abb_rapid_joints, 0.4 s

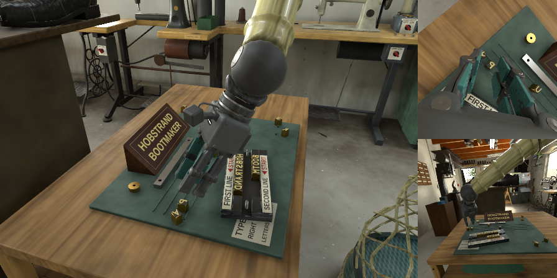R joints 115 -6 58 93 -98 -46 -102, 722 324 98, 44 22 -87, 46 -89 1, 29. Torso joints 499. Base. Camera 585 729 432, 22 -84 -50, -97 -25 0
MoveAbsJ [114.5,-6.1,58.4,93.0,-97.8,-46.3,-101.7], vmax, fine, tool0;
g_MoveTo 29.2;
Set_torso [498.9];
Set_base [0.0,0.0,0.0];

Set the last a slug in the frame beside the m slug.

MoveAbsJ [108.7,-4.0,59.8,86.7,-88.8,-36.8,-138.2], vmax, fine, tool0;
Set_base [0.2,0.0,0.0];
